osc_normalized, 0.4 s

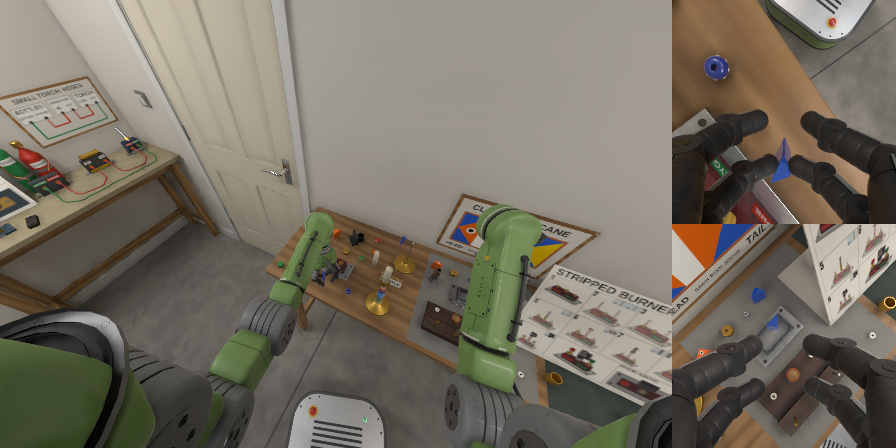R 465 -384 302, 20 -47 -86, -92 -40 1, 28, tips 18 -23 147, 18 22 146, -18 23 146, -18 -23 146. L 510 100 74, -16 -7 -98, -54 84 3, 23, tips 18 19 147, 18 -19 147, -18 -11 145, -18 11 144. Base. Camera 111 10 831, 66 8 -75, 13 -99 0

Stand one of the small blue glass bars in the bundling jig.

[0.000, -0.001, 0.000, 0.000, 0.000, 0.000, 0.54, 0.000, 0.000, 0.000, 0.000, 0.000, 0.000, 0.000, 0.000, 0.000, 0.000, 0.000, 0.000, 0.109, -0.390, 0.379, 0.126, 0.153, 0.356, 0.64, 0.000, 0.000, 0.000, 0.000, 0.000, 0.000, 0.000, 0.000, 0.000, 0.000, 0.000, 0.000, 0.000, 0.000, 0.000]
